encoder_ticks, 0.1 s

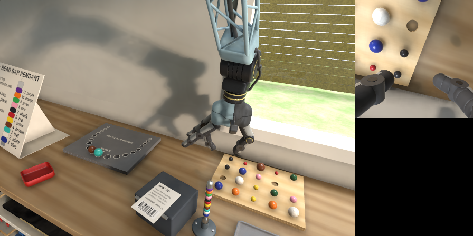R joints 23 57 17 80 -16 39 -110, 869 -153 92, 13 5 -99, -30 95 1, 52, tips 0 -39 176, 30 125 157, 0 37 178, -30 118 163. Torso joints 634. Camera 277 -290 480, 79 42 -44, 48 -88 3
2308,2694,2246,2955,1871,2494,800,52,0,-39,176,30,125,157,0,37,178,-30,118,163,634

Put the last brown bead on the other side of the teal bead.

2328,2721,2234,2895,1883,2509,819,52,0,-39,176,30,125,157,0,36,178,-30,122,159,634
